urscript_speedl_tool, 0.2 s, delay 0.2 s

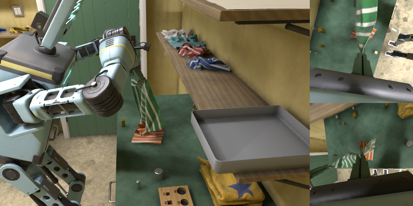R -62 405 1017, 35 88 33, 22 27 -94, 2. L -124 488 1250, 27 91 -32, -96 22 -18, 2. Base. Camera 1600, 0 47 88, 100 0 0

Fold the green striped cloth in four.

speedl(in_tool([-0.060, 0.047, -0.011, -0.05, -0.02, 0.16]), a=5) # right
rq_move(255) # right
speedl(in_tool([0.028, -0.001, 0.004, 0.03, -0.03, 0.19]), a=5) # left
rq_move(254) # left
set_base([0.000, 0.000, 0.00])
